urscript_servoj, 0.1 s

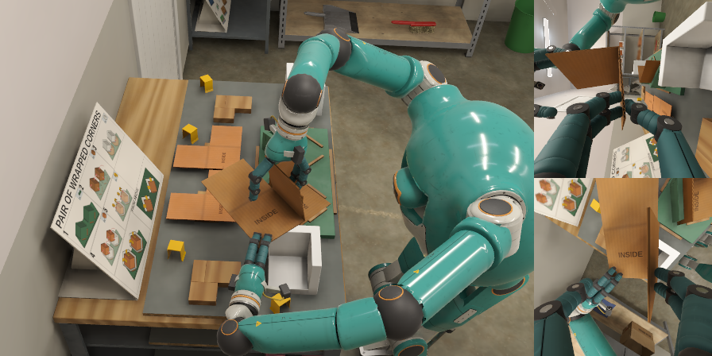R joints 144 26 -78 61 -71 96 44, 515 103 340, 18 8 -98, -89 -40 -20, 86, tips 0 -51 146, 12 51 147, -12 51 146. L joints 107 63 -104 59 20 95 68, 543 152 229, -35 -94 0, 0 0 -100, 0, tips 0 7 145, 12 -7 146, -12 -5 145. Torso joints 407. Base. Camera 687 930 1228, -13 -69 -71, -99 15 4
servoj([2.5087, 0.4583, -1.3563, 1.0680, -1.2361, 1.6677, 0.7753]) # right
rq_move(82) # right
set_thumb([0.000, -0.051, 0.146]) # right
set_index([0.012, 0.051, 0.147]) # right
set_middle([-0.012, 0.051, 0.146]) # right
servoj([1.8663, 1.0923, -1.8074, 1.0312, 0.3424, 1.6644, 1.1879]) # left
rq_move(255) # left
set_thumb([0.000, 0.007, 0.145]) # left
set_index([0.012, -0.007, 0.146]) # left
set_middle([-0.012, -0.005, 0.145]) # left
set_torso([0.407])
set_base([0.000, 0.000, 0.0000])

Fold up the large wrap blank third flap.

servoj([2.4847, 0.3568, -1.3802, 0.8697, -1.2740, 1.6503, 0.6646]) # right
rq_move(84) # right
set_index([0.012, 0.050, 0.147]) # right
set_middle([-0.012, 0.050, 0.147]) # right
servoj([1.8670, 1.0931, -1.8072, 1.0325, 0.3411, 1.6643, 1.1857]) # left
set_thumb([0.000, -0.022, 0.126]) # left
set_index([0.012, 0.018, 0.132]) # left
set_middle([-0.012, 0.017, 0.133]) # left
set_base([0.000, 0.000, -0.0003])
